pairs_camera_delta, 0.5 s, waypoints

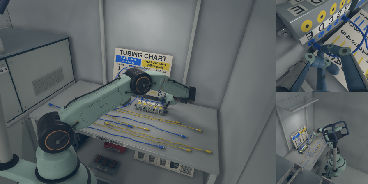R 166 48 1207, -43 14 89, -23 -97 4, 14, tips 0 28 100, 8 1 142, -9 1 144. Base. Camera 712, 4 -87 -49

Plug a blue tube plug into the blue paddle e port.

position x=+4 y=+3 z=-4 rotation rx=-0.6 ry=-0.2 rz=+0.3 grip=-13 thumb thumb_x=+0 thumb_y=+0 thumb_z=+0 index index_x=-13 index_y=-2 index_z=-8 middle middle_x=+13 middle_y=-1 middle_z=-7 | base forward=+0 left=+0 turn_left=+0.0
